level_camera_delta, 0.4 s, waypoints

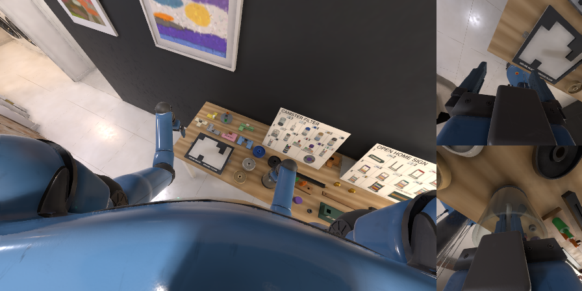R 345 903 237, 0 100 0, 88 0 48, 12. L -264 770 479, 0 100 0, 99 0 -13, 94. Base. Camera 987, 0 89 46, 100 0 0

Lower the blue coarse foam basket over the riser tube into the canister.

R500500500500500500514 L500500500 B500500500
